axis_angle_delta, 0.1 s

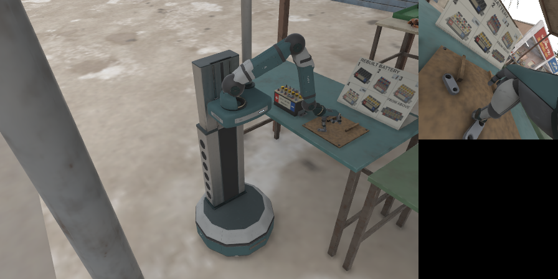R 287 519 875, 11 23 -97, 41 87 25, 49, tips 15 3 124, 15 90 125, 6 44 74. Base. Camera 1183 -740 1919, -71 36 -61, 51 85 -9

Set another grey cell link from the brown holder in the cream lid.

position: 1.5 -0.8 0.0; rotation: 0.11 -0.29 -0.95 1.6; thumb: 0.0 0.0 0.0; middle: 0.0 0.0 -0.1
base: 0.0 0.0 0.0
